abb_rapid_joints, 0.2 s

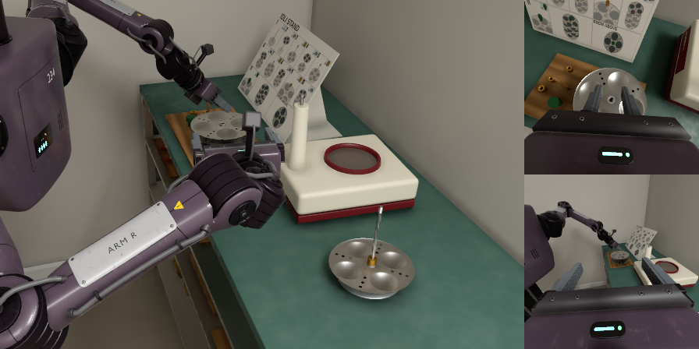R joints 62 47 -43 95 -62 54 -130, 472 -49 368, -26 96 -9, 96 27 2, 110. L joints 59 120 -83 128 -32 -32 -50, 369 567 138, 53 46 -71, 66 -75 0, 36. Torso joints 700. Base. Camera 574 -922 837, -5 85 -52, 100 8 4
T_ROB_R: MoveAbsJ [61.5,47.2,-42.8,94.9,-62.2,54.4,-129.9], vmax, fine, tool0;
T_ROB_R: g_MoveTo 110.0;
T_ROB_L: MoveAbsJ [58.5,120.2,-82.8,127.6,-31.5,-32.3,-50.2], vmax, fine, tool0;
T_ROB_L: g_MoveTo 35.7;
Set_torso [700.5];
Set_base [0.0,0.0,0.0];

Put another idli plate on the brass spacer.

T_ROB_L: MoveAbsJ [58.5,120.1,-82.7,127.8,-31.7,-32.5,-50.1], vmax, fine, tool0;
